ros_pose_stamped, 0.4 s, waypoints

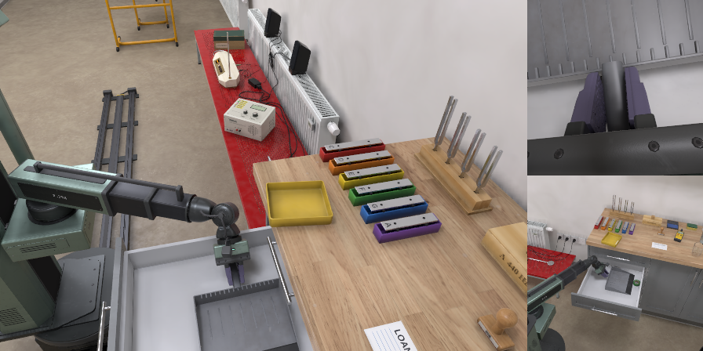R 581 -392 58, 1 -68 -74, -100 -1 0, 22. Base. Camera 510 -1014 963, 18 74 -65, 97 -23 0
pose: {position: {x: 0.5810, y: -0.3923, z: 0.0579}, orientation: {x: 0.662, y: -0.655, z: 0.259, w: 0.256}}
gripper: {position: 0.0217}
base: {forward: 0.0000, left: 0.0000, turn_left: 0.000}

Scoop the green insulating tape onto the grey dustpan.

pose: {position: {x: 0.5806, y: -0.3943, z: 0.0599}, orientation: {x: 0.659, y: -0.655, z: 0.263, w: 0.258}}
gripper: {position: 0.0000}
base: {forward: 0.0000, left: -0.0005, turn_left: 0.000}
